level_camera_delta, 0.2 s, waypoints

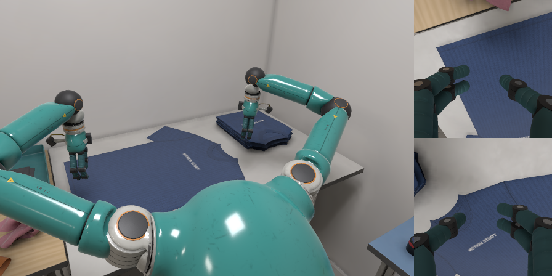R 174 547 1045, -4 100 5, -14 4 -99, 41, tips 0 -32 145, 12 26 146, -12 26 146. L -380 554 772, -1 100 2, -18 -2 98, 39, tips 0 31 144, 12 -25 145, -12 -25 145. Base. Camera 1531, 1 48 88, 100 -3 0

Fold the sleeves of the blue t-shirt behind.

R493517499500485498499t500499501i500505501m500505501 L497515494500492499501t500501501i500494501m500494501 B500500500
